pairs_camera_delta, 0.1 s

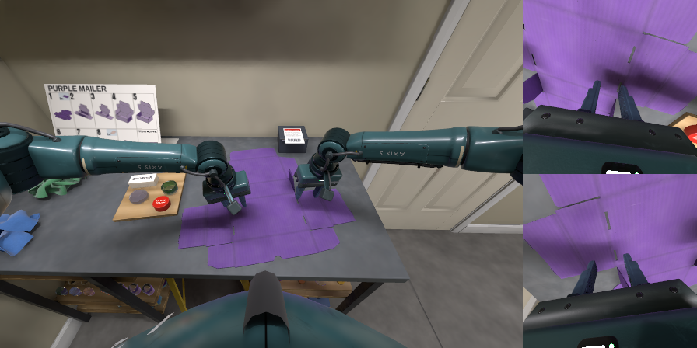R 141 61 603, -11 60 79, -98 6 -18, 48. L -73 89 575, 14 57 81, -97 25 0, 33. Base. Head 1 43. Camera 519, 0 -73 -68

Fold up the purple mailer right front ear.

R: position x=+26 y=+37 z=-25 rotation rx=-0.3 ry=+0.2 rz=-0.2 grip=+6 | L: position x=+24 y=+37 z=-27 rotation rx=+1.0 ry=+4.1 rz=-4.4 grip=-3 | head pan=-0.1 tilt=-0.2
